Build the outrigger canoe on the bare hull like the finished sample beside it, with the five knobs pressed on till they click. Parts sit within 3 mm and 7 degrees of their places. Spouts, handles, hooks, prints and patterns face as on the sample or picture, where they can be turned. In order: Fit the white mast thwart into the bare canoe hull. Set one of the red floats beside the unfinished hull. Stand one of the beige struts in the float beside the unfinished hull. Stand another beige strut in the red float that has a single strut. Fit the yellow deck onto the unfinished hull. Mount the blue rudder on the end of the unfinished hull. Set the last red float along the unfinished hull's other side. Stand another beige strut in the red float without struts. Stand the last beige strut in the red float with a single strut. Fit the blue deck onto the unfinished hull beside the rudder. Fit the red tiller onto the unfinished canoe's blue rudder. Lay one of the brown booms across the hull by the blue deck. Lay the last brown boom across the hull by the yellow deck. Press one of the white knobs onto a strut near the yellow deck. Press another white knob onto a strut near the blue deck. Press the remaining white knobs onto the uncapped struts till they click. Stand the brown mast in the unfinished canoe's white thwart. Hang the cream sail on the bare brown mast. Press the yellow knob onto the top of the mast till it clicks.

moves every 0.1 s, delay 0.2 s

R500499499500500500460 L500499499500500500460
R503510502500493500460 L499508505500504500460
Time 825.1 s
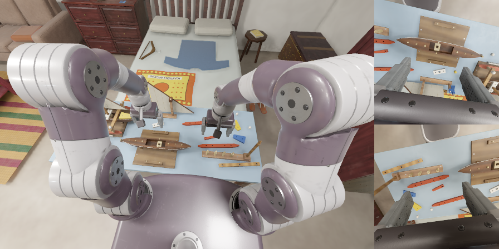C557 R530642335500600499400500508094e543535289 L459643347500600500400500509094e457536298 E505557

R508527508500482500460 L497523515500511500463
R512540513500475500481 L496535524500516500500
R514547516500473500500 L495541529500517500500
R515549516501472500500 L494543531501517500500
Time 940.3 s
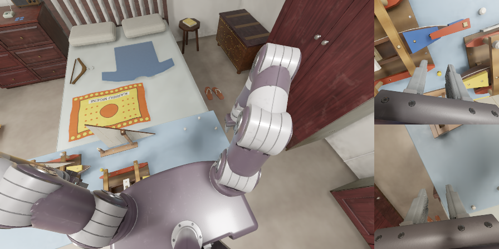C560 R558684352500600498400499490036e549561331 L376690282499600500402499521036e384564276 E482560

hold
hold
hold
hold
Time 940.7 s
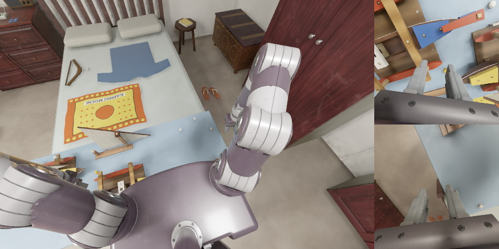C560 R558684352500600498400500490036e551561331 L376690282499600500402499521036e386564276 E482560

hold
R500501501
R491507509500498500500
R481514518500497501500
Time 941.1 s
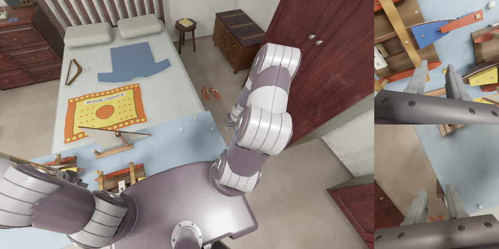C560 R559684352500600498400500490036e552561331 L376690282500600500402500521036e387564277 E482560

R475519525501497501500
R472522529501496500500
R471523530500496500500
R471523530501496500500
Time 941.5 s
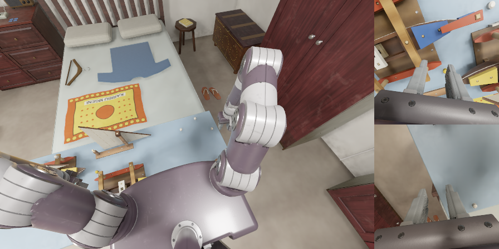C560 R548692363500600498401500485036e545569340 L376690282500600500402500521036e387564277 E482560

R471522529501496501500
R471522529501496501500
R471522530501496501500
R471523530501496500500
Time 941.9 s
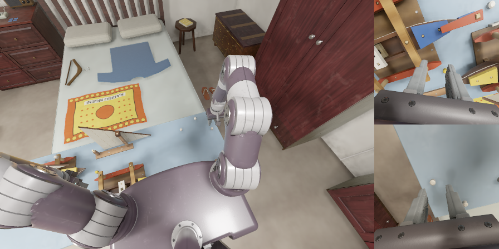C560 R537701374500600498402500480036e538578347 L376690282500600500402499521036e387564276 E482560

R472522529501496500500
R472521529501497501500
R474520526501497501500
R479517522501496501500
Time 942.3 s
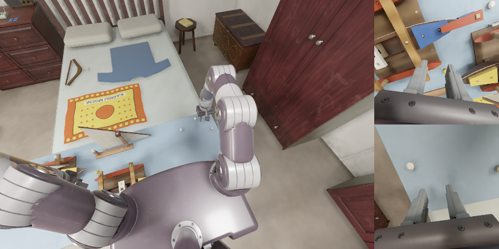C560 R524712387501600498403500474036e529592353 L376690282500600500402500521036e387564276 E482560

R484512517502496501500
R489508512502496501500
R494504506
hold
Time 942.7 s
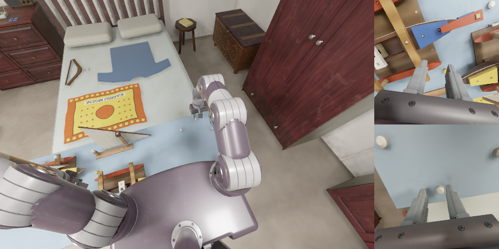C560 R515719397500600499405500468036e523606356 L376690282500600500402500521036e387564276 E482560

R501499500500500500500
hold
hold
R500506499
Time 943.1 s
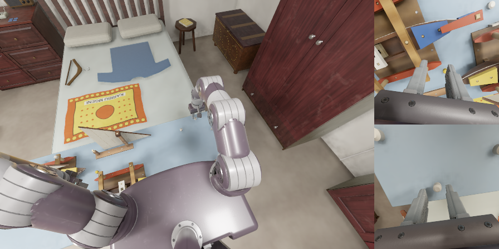C560 R514719397500600499405500468036e522607356 L376690282500600500402500521036e387564276 E482560

R499513499
R499515499
R500513499
R501508500
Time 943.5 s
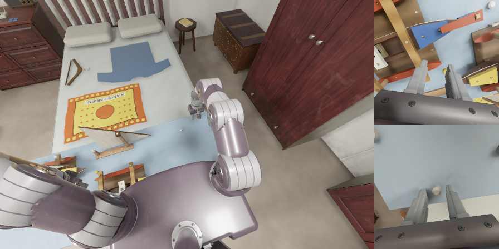C560 R514723397500600498405500468036e522610357 L376690282500600500402500521036e387564276 E482560

R501504500
hold
hold
R501499499501500500464
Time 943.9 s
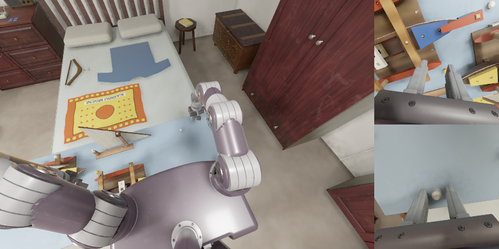C560 R514727397500600499405500468036e522614356 L376690282500600500402500521036e387564276 E482560

hold
hold
hold
hold
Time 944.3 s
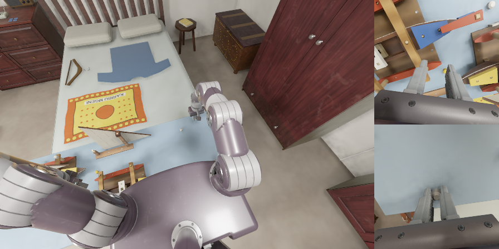C560 R514727397500600500405500468017e522614356 L376690282500600500402500521036e387564276 E482560

hold
R498489496 L494500485500496500500
R493480492 L486500470500493500500
R483478482 L480500462500492500500
R473480472 L475501460500491500500
R467484467 L471501461500491500500
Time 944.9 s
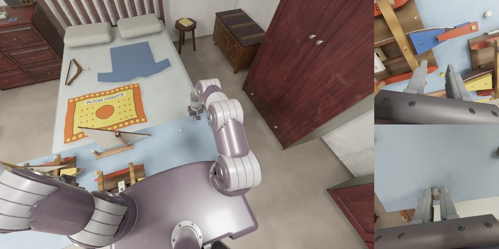C560 R512723395500600500405500468017e521609355 L373690275500600500401500516036e385564270 E482560

R465488466 L466500466500491501500
R465489465 L461501474499491501500
R465490464 L458503481499491501500
R465490464 L459512487499491501500
